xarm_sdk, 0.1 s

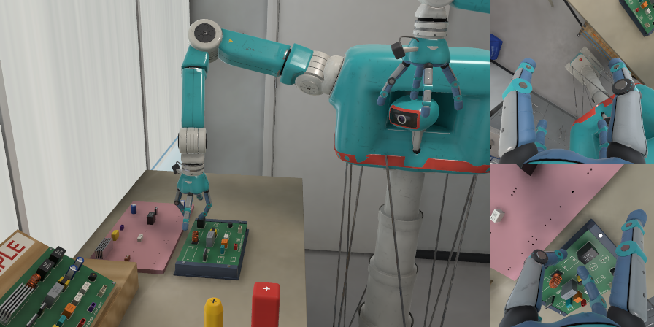R 204 -576 925, 0 -2 -100, -8 100 -2, 25, tips 0 -19 124, 92 0 112, 0 20 123, -96 0 109. L 348 -56 1304, 0 0 -100, 0 -100 0, 126, tips 0 73 123, 73 0 123, 0 -73 123, -73 0 123. Base. Camera 1305 -225 1512, -92 -17 -35, -19 98 2
right.set_servo_cartesian([204.2, -576.3, 925.3, -179.1, -0.2, -175.6])
right.set_gripper_position(170)
right.move_thumb(0.0, -19.0, 123.5)
right.move_index(91.9, 0.0, 112.3)
right.move_middle(0.0, 19.5, 123.3)
right.move_ring(-95.6, 0.0, 108.9)
left.set_servo_cartesian([348.2, -56.4, 1303.9, -180.0, 0.0, 0.0])
left.set_gripper_position(850)
left.move_thumb(0.0, 72.7, 123.1)
left.move_index(72.8, 0.0, 123.1)
left.move_middle(0.0, -72.8, 123.1)
left.move_ring(-72.8, 0.0, 123.1)
base.move(0.0, 0.0, 0.0)

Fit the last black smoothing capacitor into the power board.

right.set_servo_cartesian([190.2, -630.9, 929.0, -179.0, -0.1, -175.5])
right.move_index(95.2, 0.0, 109.1)
right.move_middle(0.0, 19.7, 123.3)
right.move_ring(-95.7, 0.0, 108.7)
left.set_servo_cartesian([349.8, -56.0, 1303.8, -180.0, 0.0, 0.0])
base.move(0.1, 0.0, 0.0)
